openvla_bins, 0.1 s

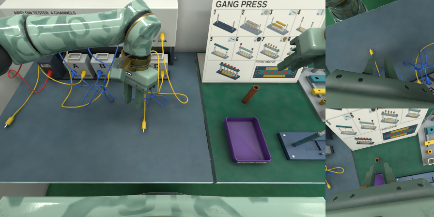R 340 -115 415, 0 18 98, 100 0 0, 26. L -89 -19 458, -19 73 66, -83 -48 29, 26. Base. Head 0 59. Camera 508, 0 -51 -86

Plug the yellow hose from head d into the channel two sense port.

128 128 128 128 128 128 60 132 133 131 128 120 115 60 128 128 128 128 128
